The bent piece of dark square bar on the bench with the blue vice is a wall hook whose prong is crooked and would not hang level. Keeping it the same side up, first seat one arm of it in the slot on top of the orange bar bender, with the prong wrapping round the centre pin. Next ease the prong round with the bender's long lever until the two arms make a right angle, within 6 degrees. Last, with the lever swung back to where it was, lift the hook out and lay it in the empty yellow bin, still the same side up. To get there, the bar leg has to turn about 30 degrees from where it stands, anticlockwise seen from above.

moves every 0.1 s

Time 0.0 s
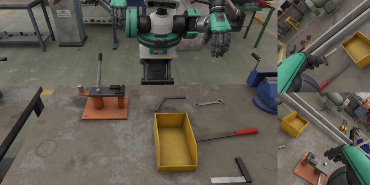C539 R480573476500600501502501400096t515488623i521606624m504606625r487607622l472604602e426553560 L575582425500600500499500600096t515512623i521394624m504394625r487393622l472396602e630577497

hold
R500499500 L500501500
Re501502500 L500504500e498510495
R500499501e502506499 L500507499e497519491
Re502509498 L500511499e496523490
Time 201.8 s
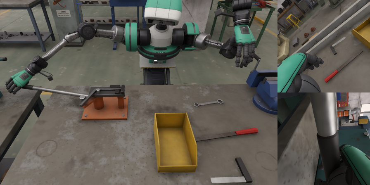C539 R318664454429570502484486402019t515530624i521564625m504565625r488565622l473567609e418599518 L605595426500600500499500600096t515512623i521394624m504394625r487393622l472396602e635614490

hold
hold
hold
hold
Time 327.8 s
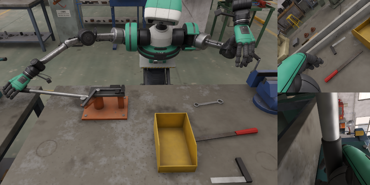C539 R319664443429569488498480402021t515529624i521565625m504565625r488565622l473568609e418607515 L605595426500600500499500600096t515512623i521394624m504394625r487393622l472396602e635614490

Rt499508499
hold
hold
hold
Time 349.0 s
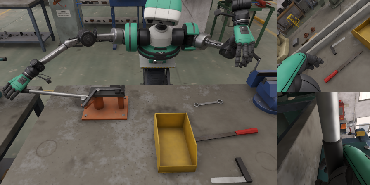C539 R319665442430570487498480402021t515529624i521565625m504565625r488565622l473568609e418607514 L604595426500600500499500600096t515512623i521394624m504394625r487393622l472396602e635614490

hold
hold
Rt502507500
hold
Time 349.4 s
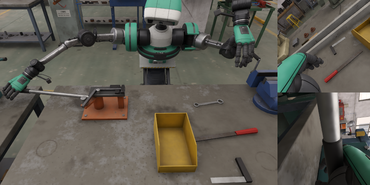C539 R319665442430570487498480402023t514527625i521565625m504565625r488565622l473568609e418607514 L604595426500600500499500600096t515512623i521394624m504394625r487393622l472396602e635614490

Rt502508499
hold
Rt502508499
hold
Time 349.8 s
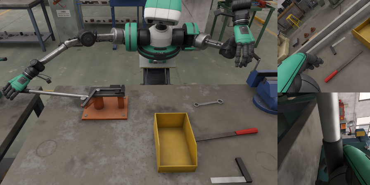C539 R319665442430570487498480402021t515529625i521565625m504565625r488565622l473568609e418607514 L604595426500600500499500600096t515512623i521394624m504394625r487393622l472396602e635614490

Rt502507499
hold
hold
hold
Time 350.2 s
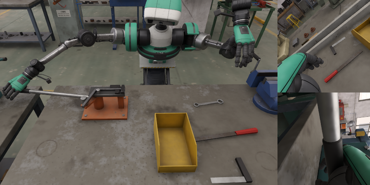C539 R319665442430570487498480402020t515529624i521565625m504565625r488565622l473568609e418607514 L604595426500600500499500600096t515512623i521394624m504394625r487393622l472396602e635614490

R507499486
hold
hold
hold
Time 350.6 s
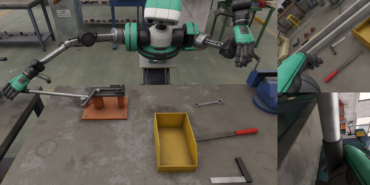C539 R319665442430570487498480402021t515529624i521565625m504565625r488565622l473568609e418608514 L604595426500600500499500600096t515512623i521394624m504394625r487393622l472396602e635614490

R507500487
hold
hold
hold
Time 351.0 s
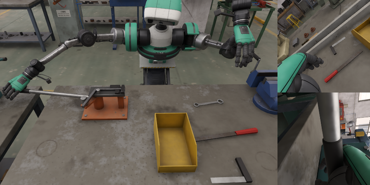C539 R319665442429570487498480402021t516529624i521565625m504565625r488565622l473568609e418608514 L604595426500600500499500600096t515512623i521394624m504394625r487393622l472396602e635614490

hold
hold
R507500486t501506499
hold
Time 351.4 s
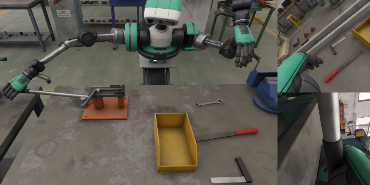C539 R319665442429570487498480402021t516529624i521565625m504565625r488565622l473568609e418608514 L604595426500600500499500600096t515512623i521394624m504394625r487393622l472396602e635614490

hold
Rt500507500
hold
hold
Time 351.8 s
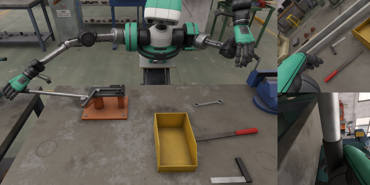C539 R319665442429569487499480402023t515527625i521565625m504565625r488565622l473568609e418608514 L604595426500600500499500600096t515512623i521394624m504394625r487393622l472396602e635614490

hold
Rt501509499
hold
Rt501510498
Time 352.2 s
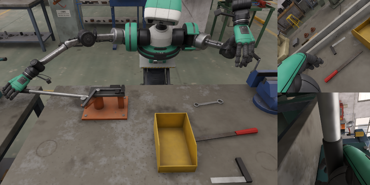C539 R319665442429569487499480402023t515527625i521565625m504565625r488565622l473568609e418608514 L604594426500600500499500600096t515512623i521394624m504394625r487393622l472396602e635614490

hold
hold
hold
hold
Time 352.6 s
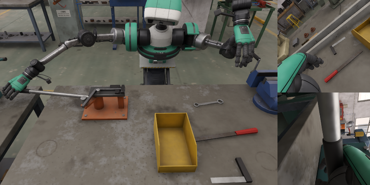C539 R319665442429569487499480402020t515530624i521565625m504565625r488565622l473568609e418608514 L604595426500600500499500600096t515512623i521394624m504394625r487393622l472396602e635614490

hold
Rt500507499
hold
hold
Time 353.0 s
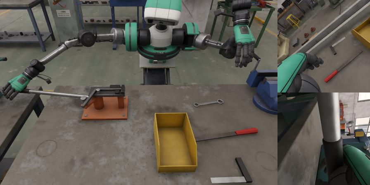C539 R319665442429569487499480402020t515529624i521565625m504565625r488565622l473568609e418608514 L604595426500600500499500600096t515512623i521394624m504394625r487393622l472396602e635614490

hold
hold
Rt500507500
hold
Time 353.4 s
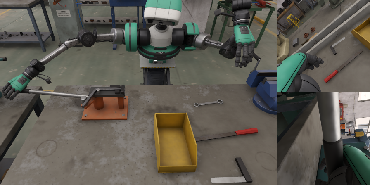C539 R319665442429569487499480402020t515529624i521565625m504565625r488565622l473568609e418608514 L604595426500600500499500600096t515512623i521394624m504394625r487393622l472396602e635614490

R507500486
hold
hold
R507500486504504499500
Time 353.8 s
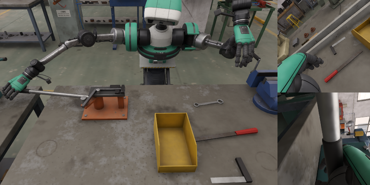C539 R319665442429570486498479402022t515527625i521565625m504565625r488565622l473568609e418608514 L604594426500600500499500600096t515512623i521394624m504394625r487393622l472396602e635614490

R508500485t501509498
hold
Rt501509498
hold
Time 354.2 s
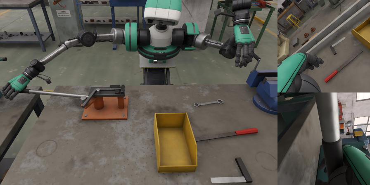C539 R319665441430569486498478403021t515529624i521565625m504565625r488565622l473568609e418608514 L604594426500600500499500600096t515512623i521394624m504394625r487393622l472396602e635614490

Rt501508499
hold
hold
hold
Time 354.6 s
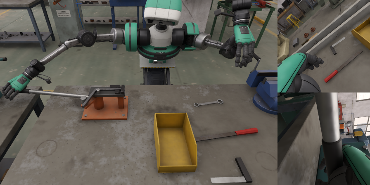C539 R319665441430569485498478403021t515529624i521565625m504565625r488565622l473568609e418608514 L604594426500600500499500600096t515512623i521394624m504394625r487393622l472396602e635614490

hold
hold
hold
Rt501508500
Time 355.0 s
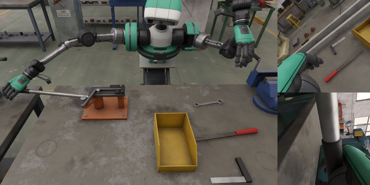C539 R319665441430569485498478403021t515529624i521565625m504565625r488565622l473568609e418608514 L604594426500600500499500600096t515512623i521394624m504394625r487393622l472396602e635614490

hold
hold
hold
hold
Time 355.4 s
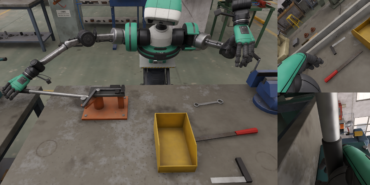C539 R319665441429569486498478402022t515527625i521565625m504565625r488565622l473568609e418608514 L604594426500600500499500600096t515512623i521394624m504394625r487393622l472396602e635614490

R508500485t501510498
Rt501511498
hold
hold
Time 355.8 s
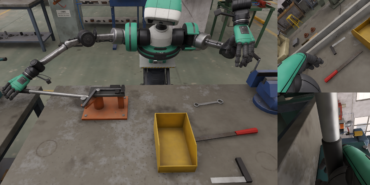C539 R319665441430570485498478403021t515529624i521565625m504565625r488565622l473568609e418608514 L604594426500600500499500600096t515512623i521394624m504394625r487393622l472396602e635614490

hold
hold
hold
hold
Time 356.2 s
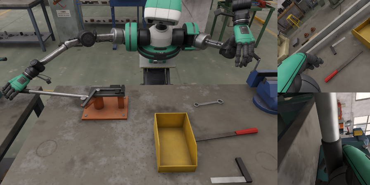C539 R319665441430570485497477403020t515529624i521565625m504565625r488565622l473568609e417609514 L604594426500600500499500600096t515512623i521394624m504394625r487393622l472396602e635614490

Rt501508499
hold
hold
Rt500508499
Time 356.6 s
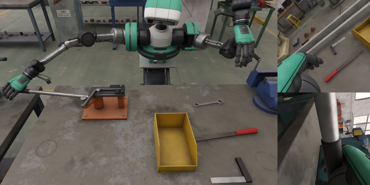C539 R319665441430570485497476403021t515529624i521565625m504565625r488565622l473568609e417609514 L604594426500600500499500600096t515512623i521394624m504394625r487393622l472396602e635614490

hold
R508500485
hold
hold
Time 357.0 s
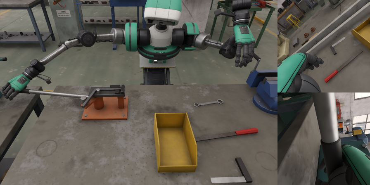C539 R319665441431570485496475403021t515529624i521565625m504565625r488565622l473568609e417609515 L604594426500600500499500600096t515512623i521394624m504394625r487393622l472396602e635614490

hold
Rt501509499
hold
hold
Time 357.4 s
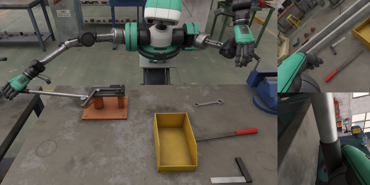C539 R319665441431571484495473404022t515528625i521565625m504565625r488565622l473568609e417609515 L604594427500600499499501600096t515512623i521394624m504394625r487393622l472396602e635614490

hold
hold
hold
hold
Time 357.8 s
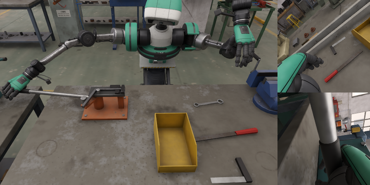C539 R319665441432571484494473404022t515528625i521565625m504565625r488565622l473568609e417609515 L605594426500600499499500600096t515512623i521394624m504394625r487393622l472396602e635614490

hold
hold
hold
R508500485
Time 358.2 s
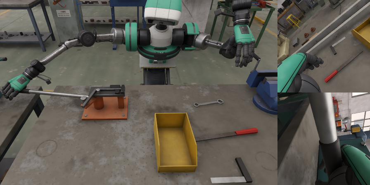C539 R319665441432571484493473404022t515528625i521565625m504565625r488565622l473568609e417609515 L605594426500600499499501600096t515512623i521394624m504394625r487393622l472396602e635614490

Rt502510498
hold
hold
hold
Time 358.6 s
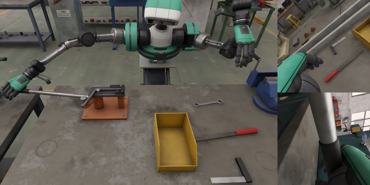C539 R319665441432571485493473404020t516530624i521565625m504565625r488565622l473568609e417609515 L605594426500600500499500600096t515512623i521394624m504394625r487393622l472396602e635614490

Rt500508499
hold
Rt500508500
hold
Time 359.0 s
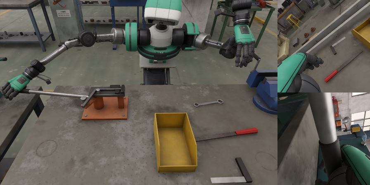C539 R319665441432571485493473404021t516529624i521565625m504565625r488565622l473568609e417609515 L605594426500600500499500600096t515512623i521394624m504394625r487393622l472396602e635614490

Rt500509499
R509500484
hold
Rt500510499
